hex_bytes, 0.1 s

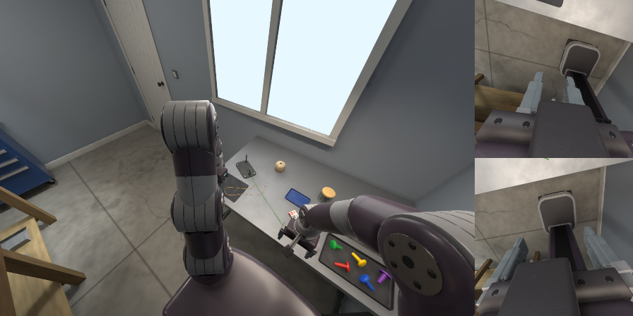R 208 634 194, 0 100 0, 79 0 -61, 94. L -90 587 422, 0 100 -1, 83 0 -55, 36. Camera 1768, 0 70 71, 100 0 0

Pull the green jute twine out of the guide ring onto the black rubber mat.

8008008008008008000008AE87E8B480A80B7299DF
